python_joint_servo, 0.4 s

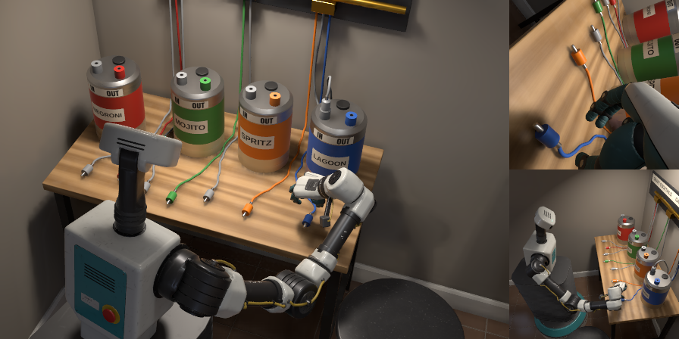R joints 54 18 74 -122 98 80, 623 -154 812, 45 9 -89, -17 99 1, 40, tips 15 19 124, 24 74 126, 6 74 125, -10 40 66, -21 39 60. Torso joints 180. Base. Camera -631 -712 2242, 62 37 -69, 53 -85 3
arm.servo_j([0.940, 0.310, 1.300, -2.125, 1.715, 1.395])
arm.gripper.move(0.040)
arm.move_thumb(0.015, 0.019, 0.124)
arm.move_index(0.024, 0.074, 0.126)
arm.move_middle(0.006, 0.074, 0.125)
arm.move_ring(-0.010, 0.040, 0.066)
arm.move_little(-0.021, 0.039, 0.060)
torso.move(0.180)
base.move(0.000, 0.000, 0.000)

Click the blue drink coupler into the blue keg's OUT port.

arm.servo_j([0.969, 0.289, 1.198, -2.169, 1.765, 1.376])
arm.move_thumb(0.015, 0.019, 0.125)
arm.move_middle(0.007, 0.074, 0.125)
arm.move_ring(-0.010, 0.041, 0.066)
